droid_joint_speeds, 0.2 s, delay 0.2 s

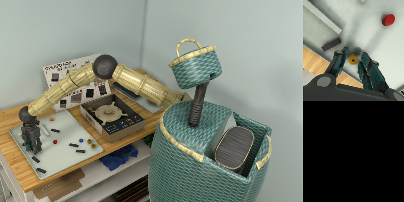R joints 115 -16 22 68 -18 -49 122, 846 154 27, -1 0 -100, -100 -7 1, 40. Torso joints 683. Base. Camera -215 926 1233, 37 -74 -57, -86 -50 10

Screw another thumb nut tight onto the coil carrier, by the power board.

[0.00, 0.00, 0.00, 0.00, 0.00, 0.00, 0.00, 0.82, 0.000, 0.000, 0.000, 0.00]
